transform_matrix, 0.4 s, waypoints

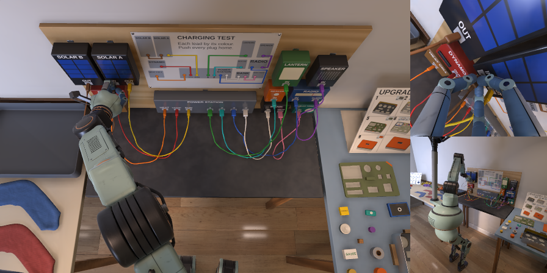R 627 370 1044, 83 13 -55, 40 -82 41, 5, tips 0 -12 146, 5 2 143, -11 8 147. Base. Camera 178 31 1877, 35 2 -94, 9 -100 1
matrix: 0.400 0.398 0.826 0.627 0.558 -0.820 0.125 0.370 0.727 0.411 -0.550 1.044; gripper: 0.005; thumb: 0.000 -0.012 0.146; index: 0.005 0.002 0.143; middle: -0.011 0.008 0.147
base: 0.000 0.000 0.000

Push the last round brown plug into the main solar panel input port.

matrix: 0.400 0.398 0.826 0.634 0.559 -0.820 0.125 0.371 0.727 0.411 -0.550 1.044; gripper: 0.000; thumb: -0.001 -0.001 0.140; index: -0.001 0.000 0.139; middle: 0.002 -0.006 0.137
